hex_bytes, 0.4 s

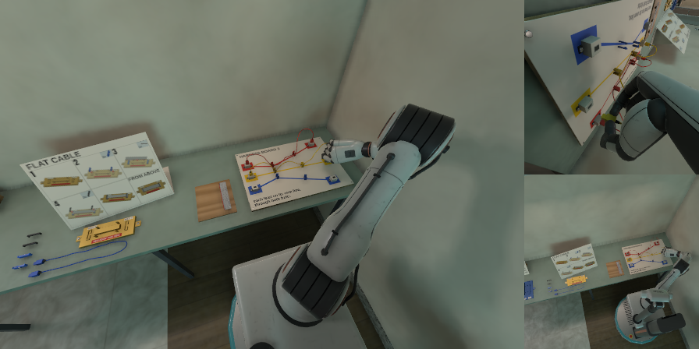R 352 693 713, -10 49 87, -95 23 -24, 1, tips 25 51 154, 26 82 156, 9 64 88, -14 62 78, -32 60 71. Base. Camera 1580, 0 78 62, 100 0 0

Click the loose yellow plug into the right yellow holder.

8C98808447D576C798FFF7FD80C7F78008008007FA7FE8118027FD80E8047F380E800800800
